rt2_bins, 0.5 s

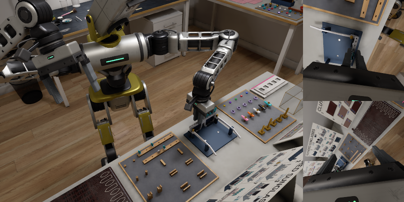R 431 -152 432, 40 19 -90, -36 -87 -34, 110. L 354 276 90, -1 0 -100, -96 -27 1, 14. Base. Camera 935 -94 799, -72 21 -66, 32 95 -5

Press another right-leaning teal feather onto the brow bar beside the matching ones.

0 128 128 128 128 128 128 0 128 128 136 128 128 128 222 128 128 128
